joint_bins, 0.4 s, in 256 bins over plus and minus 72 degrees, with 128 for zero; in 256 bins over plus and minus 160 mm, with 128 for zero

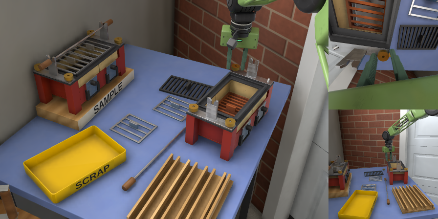R joints 12 50 71 0 59 21, 1017 -197 127, 0 0 -100, 53 85 0, 34. Torso joints 560. Base. Camera 65 416 797, 74 -29 -60, -35 -94 1

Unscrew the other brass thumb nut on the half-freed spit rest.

128 128 128 128 128 191 83 128 128 128 128
